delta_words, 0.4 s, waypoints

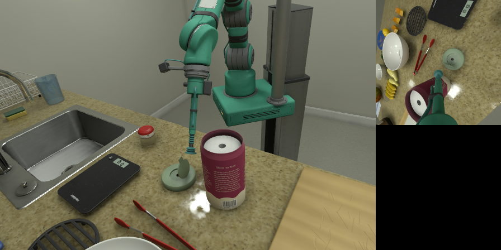R -47 416 522, -18 87 -46, -6 46 89, 40. Camera 533, -7 53 85, 99 13 0

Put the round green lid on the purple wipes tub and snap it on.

R left 1 down 20 away 1 tipaway 4 tipright 2
